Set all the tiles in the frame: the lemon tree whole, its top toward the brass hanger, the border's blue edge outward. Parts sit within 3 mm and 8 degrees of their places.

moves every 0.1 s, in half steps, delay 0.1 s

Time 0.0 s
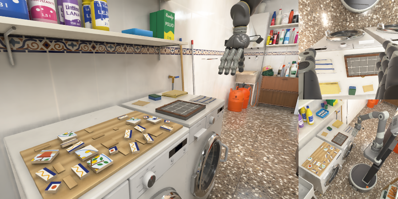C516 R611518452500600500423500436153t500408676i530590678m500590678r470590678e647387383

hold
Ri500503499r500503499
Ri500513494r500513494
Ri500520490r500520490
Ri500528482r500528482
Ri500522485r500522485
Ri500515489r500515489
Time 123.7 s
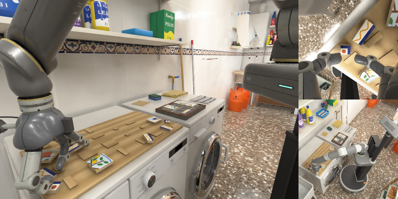C516 R439572328500600503500497600028t500473658i530625657m500524660r470622659e513441309

hold
hold
hold
R500506498
R500512500
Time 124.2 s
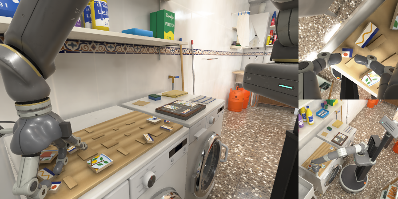C516 R438573327501600502499498600028t500473658i530625657m500524660r470622659e513441310

R500516500
R500514500500500502500t500504500m500496500r500503497
R500510500t500505500m500495500
R500506502t500505500
Rt500504500m500495500r500503497
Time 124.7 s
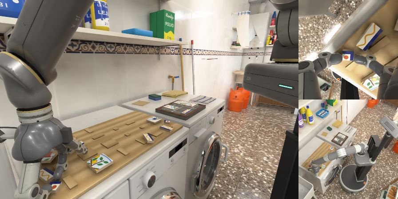C516 R438577327500600502499498600022t500476658i530625657m500521660r470622660e512443310

R500502500t500499500m500499500
Rt500501498i500499501m500496498r500502498
R502500500t500503497i500495504m500492496r500499501
Rt500505497i500492507m500491495r500495504
R500498500i500492506r500492506
R500494500t500507497i500492506m500490495r500492506
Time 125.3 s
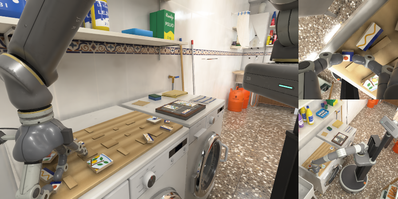C516 R438577327500600502499498600020t500477658i530619662m500519660r470617663e512443310

R500490500i500492506m500490496r500492506
R500486500i500492505r500492505
R500482502i500492505r500495503
R500478502i500492505
R500478500i500492505r500496502
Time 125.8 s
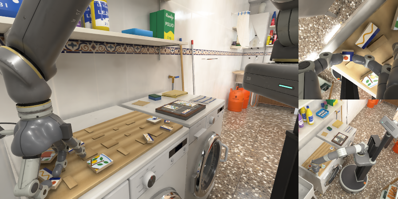C516 R438573327500600502499498600019t500477658i530607670m500519660r470606671e512441310

R500486498
Rt500506497r500495503
Rr500495502
hold
R501498502
R507486512m500490495r500496502
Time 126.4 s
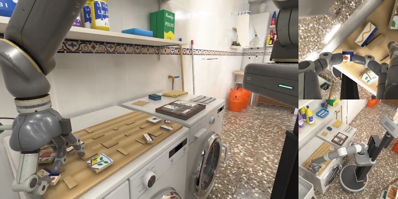C516 R438571327500600502499498600019t500477658i530600675m500519660r470599674e513439310

R514476526500496500500
R525474547500492500500
R539480569500488500500
R550484590500486500500
R557488603500484498500
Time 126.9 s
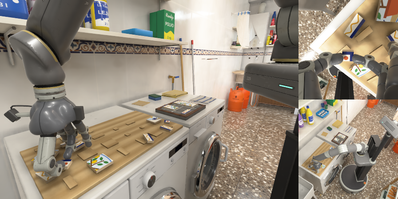C516 R444566337499600502493498600019t500477658i530600675m500519660r470595676e516432315

R560490609500482498500
R560492607500482500500
R560492607500482500500
R560494607500482498500
R560496607500484498500
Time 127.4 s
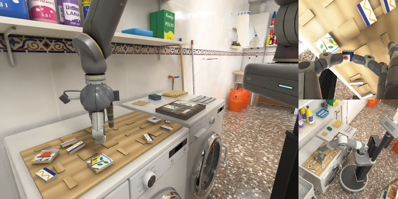C516 R462563369499600502474498597019t500477658i530600675m500519660r470595676e519419338

R560496607500484498500
R560496607502482500500
R562498608500482500500
R560500607500484500500
R560500609500484500500
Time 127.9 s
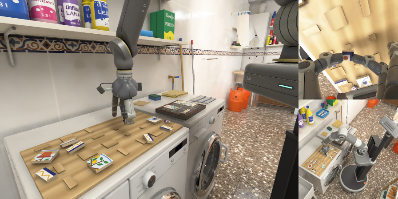C516 R477563396498600502460497592019t500477658i530600675m500519660r470595676e523415356

R560502607500482500500
R560502607500482500500
R560504607500484500500
R560504609502484500500
R560506607502482500500e528512571
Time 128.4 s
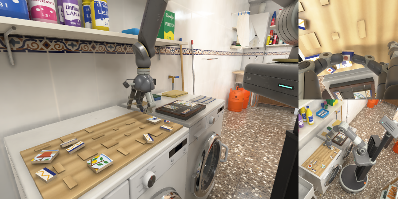C516 R495564429498600502444497583019t500477658i530600675m500519660r470595676e531415382

R561506605500482500500e530518571
R560508607500484500500e533520574
R558508607500484500500e536524573
R553508593502484500500e534524562
R545508577501488502500e529522550
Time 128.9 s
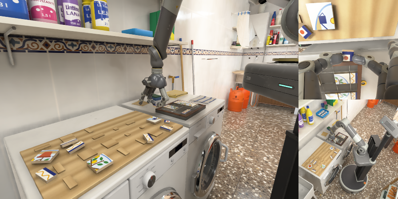C516 R509565456498600501432497573019t500477658i530600675m500519660r470595676e539420399

R532506555502492500500
R522508538500494500500
R511516521
R505520512502498500500
R501518504
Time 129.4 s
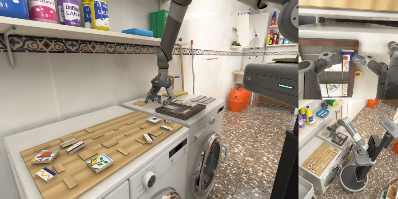C516 R518568470497600501426497567019t500477658i530600675m500519660r470595676e544425409

R500514500
R500508498
hold
hold
hold
hold
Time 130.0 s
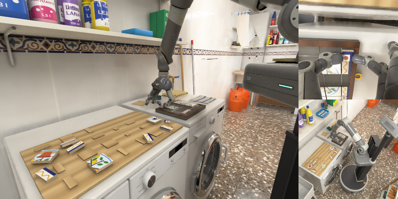C516 R518572470497600502426496567019t500477658i530600675m500519660r470595676e543427410

R500504500
R500508500498498500500
R500512500
R502512500
R500508500
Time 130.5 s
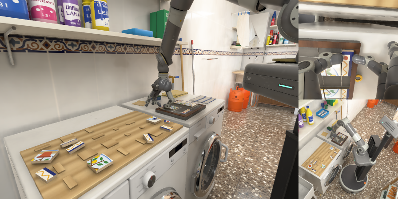C516 R518574470497600501425497566019t500477658i530600675m500519660r470595676e543428411

R500506500
hold
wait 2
Rt500504498m500492496
Rt500502500m500497499
Rt500499500m500501500
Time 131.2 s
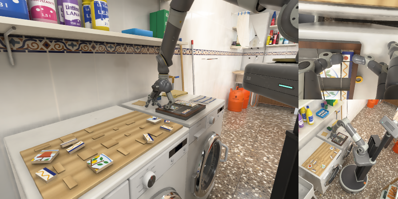C516 R518575470497600501425497566019t500477658i530600675m500519660r470595676e543429411

Rt500498500m500502500
Rt500497500m500503500
Rt500498500i500508495m500503500r500510495
Ri500514491r500517491
Rt500500499i500515490r500517490
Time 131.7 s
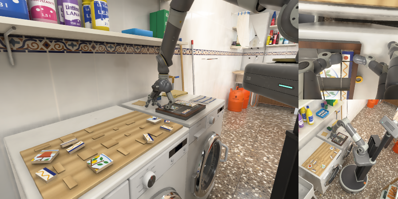C516 R518575470497600501425497566024t500475658i530601674m500521660r470597676e543429411

Rt500499500i500515489m500502500r500515490
R500492500t500499500i500512491r500512491
R499482498i500509493r500511491
R494474492500496502500i500505496
R487470486500488502500r500504496
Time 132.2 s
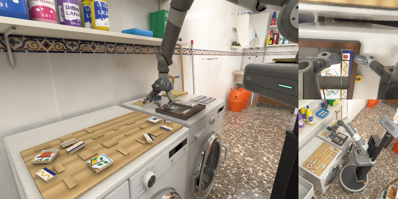C516 R518573470497600501425497566027t500474658i530623659m500524660r470620661e543428411

R475472475502476500500
R462476462502464500500
R447482448501450502500r500501499
R439488440501442504500
R435492437501438504500
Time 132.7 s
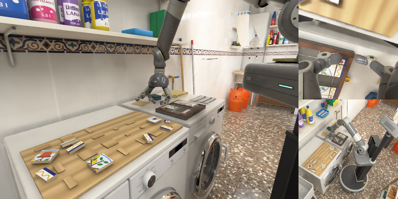C516 R509566462495600501410495542027t500474658i530624657m500524660r470624657e544421406

R433492436501438504500
R433492436499438504500
R434494434499438504500
R433496436499438504500
R433496436499440506500
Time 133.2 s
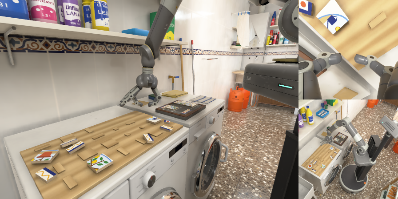C516 R491564444491600497402491483027t500474658i530624657m500524660r470624657e543419402

R435496437497440505500
R435498439497438503500
R433498438497438503500
R431500436497440503500
R433500436495440503500
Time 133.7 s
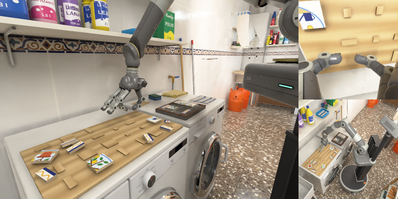C516 R471563425492599489433487427027t500474658i530624657m500524660r470624657e537424401

R433500436495438503500
R433502436495438503500
R431504436495440503500
R431506436495440503500
R431506436496438501500
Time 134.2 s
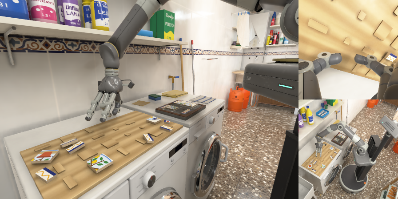C516 R454564409498598483480482404027t500474658i530624657m500524660r470624657e529432401

R433506436496438501500
R431508436496440501500
R431508436496438499500
R433510436496440499500
R441512440496446499500
